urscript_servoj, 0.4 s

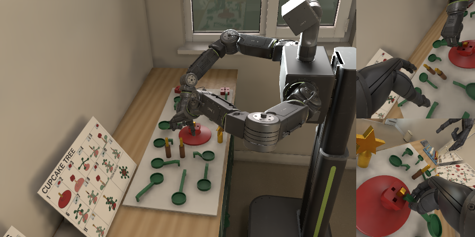R joints 96 24 -116 82 130 -36 -55, 542 -1 87, 7 3 -100, 1 100 3, 7, tips 13 29 104, 20 48 105, 5 49 105, -8 35 47, -18 35 42. L joints 122 64 -121 120 77 -52 42, 503 221 212, 0 0 -100, -94 34 0, 76, tips 13 5 104, 20 -84 105, 5 -84 105, -9 -34 56, -18 -33 50. Torso joints 735. Base. Camera 249 1221 991, 22 -79 -57, -97 -21 -8
servoj([1.6712, 0.4148, -2.0259, 1.4338, 2.2643, -0.6337, -0.9632]) # right
rq_move(232) # right
set_thumb([0.013, 0.029, 0.104]) # right
set_index([0.020, 0.048, 0.105]) # right
set_middle([0.005, 0.049, 0.105]) # right
set_ring([-0.008, 0.035, 0.047]) # right
set_little([-0.018, 0.035, 0.042]) # right
servoj([2.1324, 1.1124, -2.1116, 2.0949, 1.3505, -0.9039, 0.7257]) # left
rq_move(13) # left
set_thumb([0.013, 0.005, 0.104]) # left
set_index([0.020, -0.084, 0.105]) # left
set_middle([0.005, -0.084, 0.105]) # left
set_ring([-0.009, -0.034, 0.056]) # left
set_little([-0.018, -0.033, 0.050]) # left
set_torso([0.735])
set_base([0.000, 0.000, 0.0000])

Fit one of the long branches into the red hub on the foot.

servoj([1.6538, 0.4119, -2.0254, 1.4259, 2.2569, -0.6255, -0.9697]) # right
rq_move(255) # right
set_thumb([0.014, 0.043, 0.099]) # right
set_index([0.018, 0.041, 0.102]) # right
set_middle([0.005, 0.042, 0.102]) # right
rq_move(14) # left
set_ring([-0.009, -0.034, 0.055]) # left
set_little([-0.018, -0.033, 0.049]) # left
set_base([0.000, 0.000, 0.0001])
